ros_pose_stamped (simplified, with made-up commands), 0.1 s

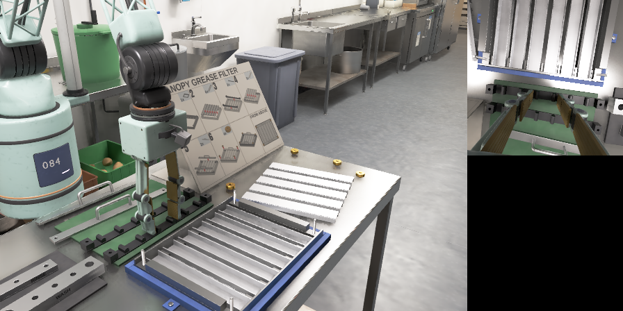R 725 -85 906, 0 0 -100, 0 -100 0, 67. Base. Camera 1357 -640 1422, -56 73 -41, 79 61 0
pose: {position: {x: 0.7251, y: -0.0848, z: 0.9065}, orientation: {x: 1.000, y: 0.002, z: 0.000, w: 0.001}}
gripper: {position: 0.0672}
base: {forward: 0.0000, left: 0.0000, turn_left: 0.000}

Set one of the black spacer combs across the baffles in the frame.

pose: {position: {x: 0.7249, y: -0.0848, z: 0.9059}, orientation: {x: 1.000, y: 0.002, z: 0.001, w: 0.001}}
gripper: {position: 0.0482}
